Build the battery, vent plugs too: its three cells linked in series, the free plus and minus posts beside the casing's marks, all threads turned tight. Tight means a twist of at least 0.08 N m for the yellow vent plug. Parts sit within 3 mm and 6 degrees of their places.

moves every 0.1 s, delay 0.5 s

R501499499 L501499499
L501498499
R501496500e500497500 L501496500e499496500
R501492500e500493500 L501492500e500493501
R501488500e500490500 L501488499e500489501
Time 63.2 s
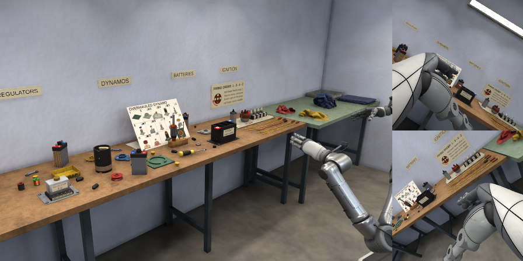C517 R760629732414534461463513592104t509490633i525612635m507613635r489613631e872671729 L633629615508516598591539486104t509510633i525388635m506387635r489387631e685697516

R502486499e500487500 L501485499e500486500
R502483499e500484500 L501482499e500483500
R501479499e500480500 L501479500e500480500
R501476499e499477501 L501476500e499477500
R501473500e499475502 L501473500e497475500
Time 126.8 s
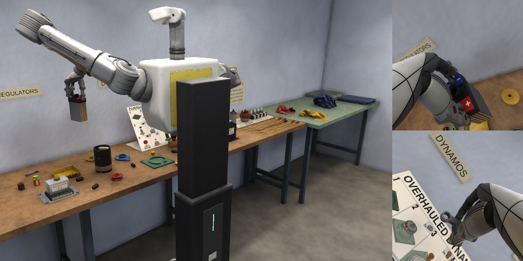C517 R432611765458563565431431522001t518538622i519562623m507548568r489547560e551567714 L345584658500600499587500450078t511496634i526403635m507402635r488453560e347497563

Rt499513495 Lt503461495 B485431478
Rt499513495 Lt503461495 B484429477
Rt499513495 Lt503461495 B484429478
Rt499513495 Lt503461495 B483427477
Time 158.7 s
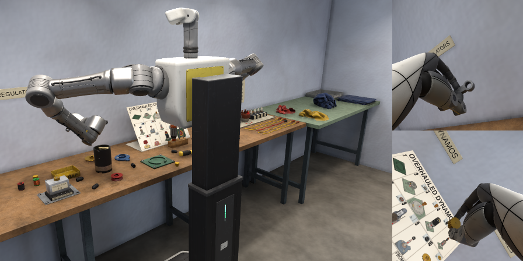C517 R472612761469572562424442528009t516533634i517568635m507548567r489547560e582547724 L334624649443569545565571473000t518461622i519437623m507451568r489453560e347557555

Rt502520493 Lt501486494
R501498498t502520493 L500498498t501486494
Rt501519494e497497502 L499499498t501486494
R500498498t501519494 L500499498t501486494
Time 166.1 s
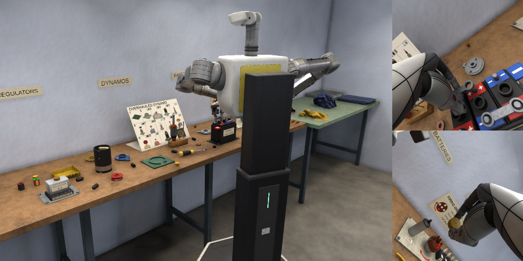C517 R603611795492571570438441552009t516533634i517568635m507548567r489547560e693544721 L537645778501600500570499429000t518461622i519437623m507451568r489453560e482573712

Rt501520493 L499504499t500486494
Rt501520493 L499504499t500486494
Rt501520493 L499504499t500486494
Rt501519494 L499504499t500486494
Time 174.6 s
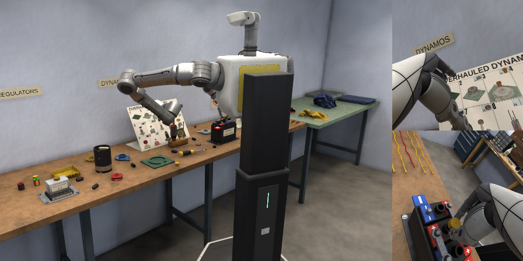C517 R548641777500600500599500486009t516533634i517568635m507548567r489547560e583537757 L431624740462569562566567466073t509510633i517390635m507453580r489456571e414562649

Rt500520493
R502501499500512500500t500520493e499508500
R502501500500531500500t500520494
R502501500500548501500t501520493
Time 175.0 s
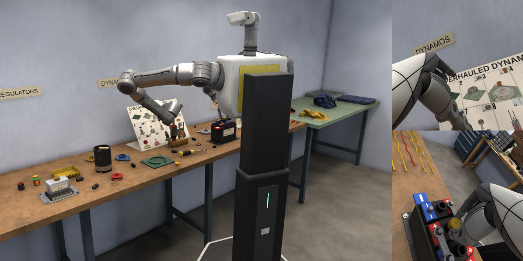C517 R548643777500600500599500486009t516533634i517568635m507548567r489547560e582538757 L431624740462569562566567466073t509510633i517390635m507453580r489456571e414562649

R502501501500557501500t501520493
R502501501499561501500t501520493
R503501501499562501500t501520493e535519507
R503501501500563501500t501520494
R504501501500563500500t501520494
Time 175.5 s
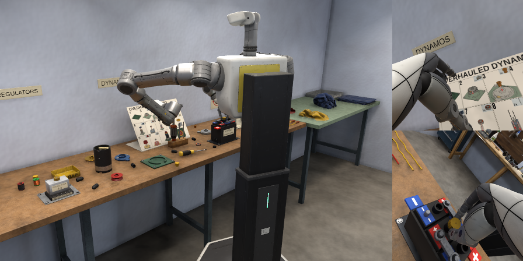C517 R547643777500600500591500459009t516533634i517568635m507548567r489547560e583540758 L431624740462569562566567466073t509510633i517390635m507453580r489456571e414562649

R505501501500563501500t500520494
R505501501500563501500t500520494
R505501501500563501500t500520494e558491497
R506501500499563501500t500519494
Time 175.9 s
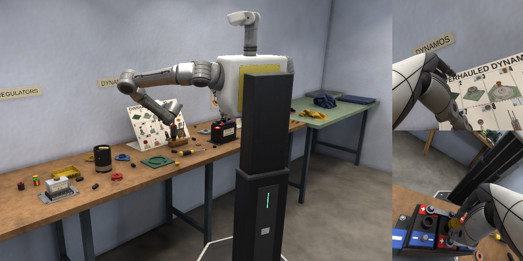C517 R547643777500600500528500404009t516533633i517568635m507548567r489547560e595549761 L431624740462569562566567466073t509510633i517390635m507453580r489456571e414562649

R506501499500563501500t500519494
R506501499500562501500t500519494
R505501498500562501500t500518494
R504501497500563501500t500518494
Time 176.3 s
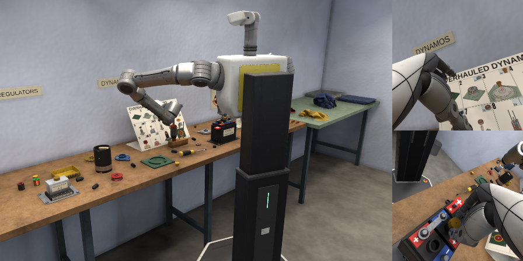C517 R547643778501600501443501418009t516533634i517568635m507548567r489547560e617548763 L431624740462569562566567466073t509510633i517390635m507453580r489456571e414562649

R503500497500563501500t499517494e479471501
R502500498501563501500t499517494e479491503 Le501499503
R503500498501563499500t500518494i503478492e487518505
R504501496500563498500t500520494i503480493e481529507
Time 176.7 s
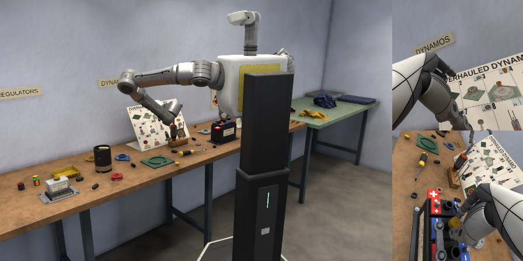C517 R548643778501600500400501492008t516535633i517570635m507548567r489547560e636541760 L431624740462569562566567466073t509510633i517390635m507453580r489456571e414562649

R504501496500559498500t500520494e467523507
R503501496501554498500t500518494i503481493e458516506
R502500496501539498500t500508497i501490497e467510504
Rt500499500i499500500
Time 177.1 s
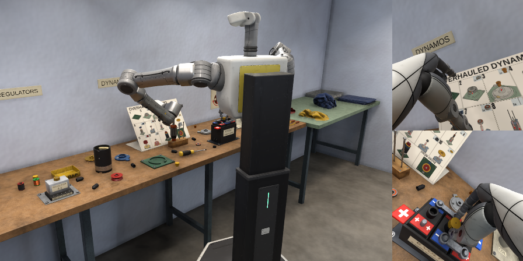C517 R548643778498600499432499573009t516533634i517568635m507548567r489547560e632531760 L431624740462569562566567466073t509510633i517390635m507453580r489456571e414562649

R503499498500493499500
R504498499500470500500t500499500i500499500e524493498
R504499500500452500500t500499500i501499500e535491495
R502499500500443501500t500498500i501500499e541490493
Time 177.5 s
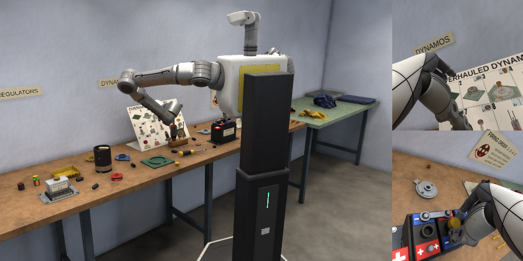C517 R548643777499600500505500600008t516534634i516569635m507548567r489547560e621540762 L431624740462569562566567466073t509510633i517390635m507453580r489456571e414561650

R501499500500438501500t499495500i500503499
R501499500500437501500i500503499
R501499500500437501500
R501499500499437501500m500500501
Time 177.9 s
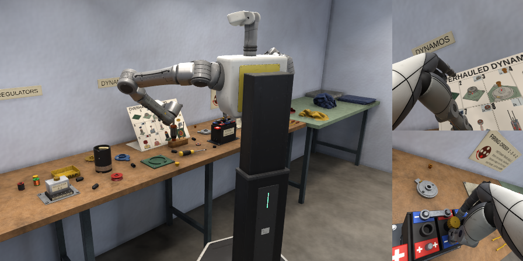C517 R549643777500600500486500599011t516532633i516571636m507548567r489547560e622540762 L431624740462569562566567466073t509510633i517390635m507453580r489456571e414561650

R501498501499437501500m500499504r500499503e486503504
R501498501499437500500i500500501m500499506r500497506
R501499500499437500500t500499501m500500506r500497507
R499499499499438500500m500500507r500499506
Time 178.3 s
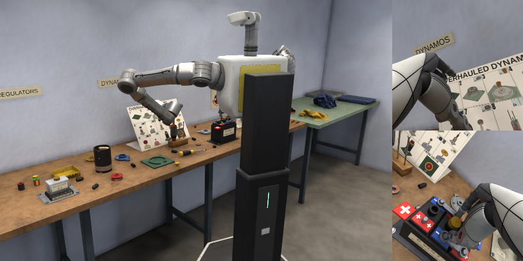C517 R549643778501600501415500553017t515528633i516574635m507548567r489547560e636536759 L431624740462569562566567466073t509510633i517390635m507453580r489456571e414561650

R499499499499438500500r500500504e449522506
R499498499500437499500
R500498498500437499500m500500502r500500502
R499497498500438499500m500500502e442519497
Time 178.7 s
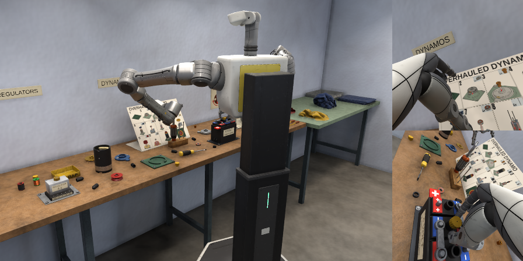C517 R549643778500600501406500467018t515527634i516575635m507547572r489544565e633536760 L431624740462569562566567466073t509510633i517390635m507453580r489456571e414561650

R499499497500438499500
R500499497500437498500t500501500m500500501
R501498497501437498500t501505500i500496500
R500499496500437499500t501506500i501494500e466493492
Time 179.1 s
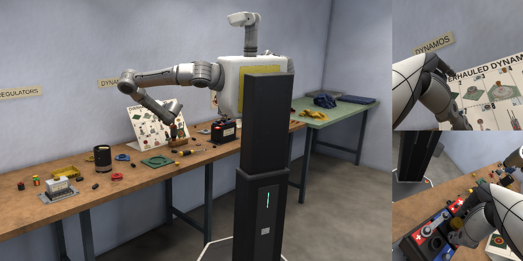C517 R548643778499600501466500406018t515526634i517575636m507547578r489544570e614543763 L431624740462569562566567466073t509510633i517390635m507453580r489456571e414562649

R502500497500440499500t501505500i500495500e475490493
R502499498501446499500t500500499i500495500
R502499498501461499500t500506498i500495498
R502498499501481499500t501514496i502488496m500500497r500500497
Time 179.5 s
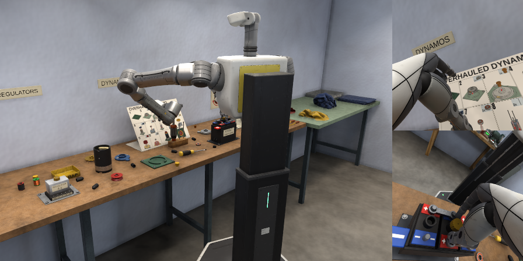C517 R548643778499600500551501414017t515527634i516574635m507547580r489544571e594546761 L431624740462569562566567466073t509510633i517390635m507453580r489456571e414562649

R501498500500495499500t502521493i503482493
Rt502521494m500500496r500500497
Rt502521494i503482494m500500497r500500497
R502498500501513500500t502520494m500500497r500500497
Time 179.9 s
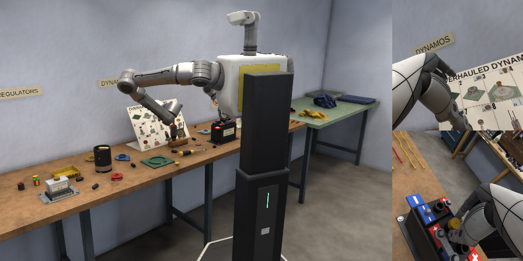C517 R548643777499600500597501477011t515530634i517569636m507547580r489544571e584540758 L431624740462569562566567466073t509510633i517390635m507453580r489456571e414561650

R502499500501532500500t502520494m500500497r500501497
R502499501500548500500t502520493m500500497r500501497
R502499502500557501500t502520493m500500497r500501497
R503499502500562501500t502520493m500500497r500501497
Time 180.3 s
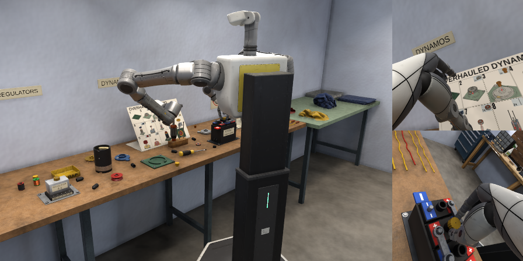C517 R548643777500600499599500487008t516533634i517567635m507547576r489544568e582538757 L431624740462569562566567466073t509510633i517390635m507453580r489456571e414561650

R504499502500563501500t502519494i503481493m500500497
R505499502500563501500t502519494m500501498r500501498e543511508
R505499502500563500500t502519494m500501498
R506499501499563500500t502519494m500501499
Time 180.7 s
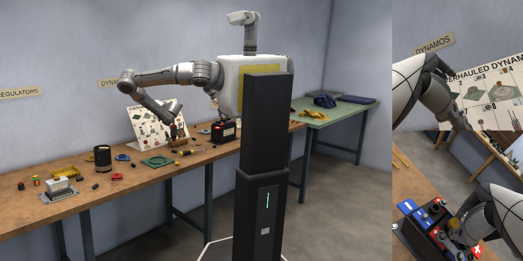C517 R547643777500600500581500442008t516533634i517567635m507547572r489545564e585543758 L431624740462569562566567466073t509510633i517390635m507453580r489456571e414561650

R506499501499564501500t501519494
R507499500500563502500t502519494
R507499499500563501500t501519494
R507499499500563501500t501518494
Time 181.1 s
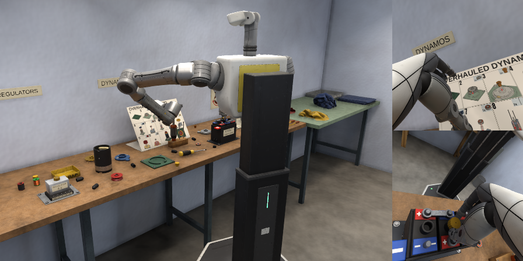C517 R547643778500600501507501400008t516533634i517568635m507548569r489546561e600550762 L431624740462569562566567466073t509510633i517390635m507453580r489456571e414561650

R506499498500564501500t501517494
R505499497500563501500t501517495
R503499496500563501500t501516495
R502498496500563501500t501516495e474465502
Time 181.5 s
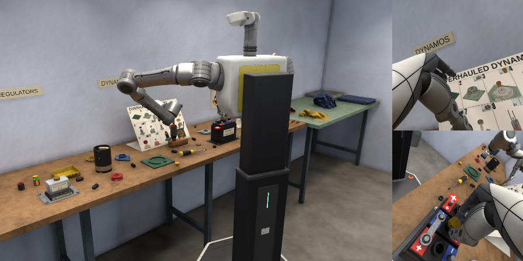C517 R547643778501600500427501432008t516534634i517569635m507548568r489546560e623548762 L431624740462569562566567466073t509510633i517390635m507453580r489456571e414561649

R502498497500562501500t501517494i503478492e476487503
R503499497501563500500t501518494e486515505
R504499496501563499500t501518494i503480493e481524507
R504499496500560498500t501519494e467521507
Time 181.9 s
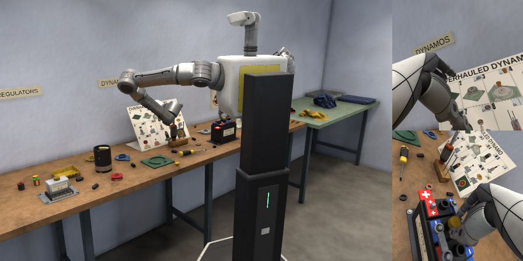C517 R548643778501600500401501515008t516535634i517570635m507548568r489546560e637539759 L431624740462569562566567466073t509510633i517390635m507453580r489456571e414561649

R502499496500555498500t501517494i503481493e459513506
R501498496500539498500t500508498i501491498e466508503
R502497497501518499500t500499500i500499500
R503497498501493499500i500500499
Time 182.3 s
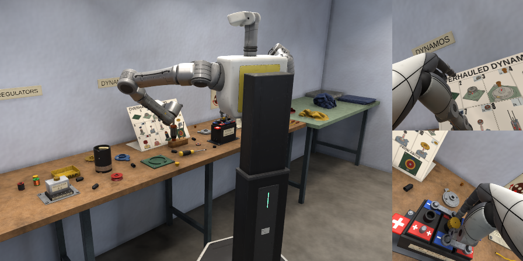C517 R548643778498600500449500586008t516534634i516568635m507548568r489546560e630533760 L431624740462569562566567466073t509510633i517390635m507453580r489456571e414562650

R503497499500470500500t500499500i500500499e521492498
R503498500500453500500t500499500
R502499500500443500500t499498500i501500500e547499493
R502500500500438501500t499495500i500503500m500500501r500499501
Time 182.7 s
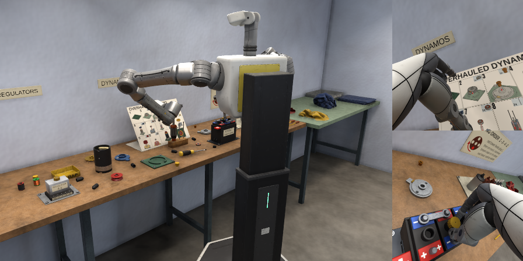C517 R548643777499600499512501599009t516534634i516569635m507548568r489546560e618539762 L431625740462569562567567466073t509510633i517390635m507453580r489456571e414561650

R501499501500437501500t499495500i500504500m500499506r500498505
R502499501500437501500t499495500i500504500m500498508r500499506
R501499501499437501500t499496500i500502500m500499508r500499506
R501499501499438501500t500498500i500499500m500500506r500499506e486503504
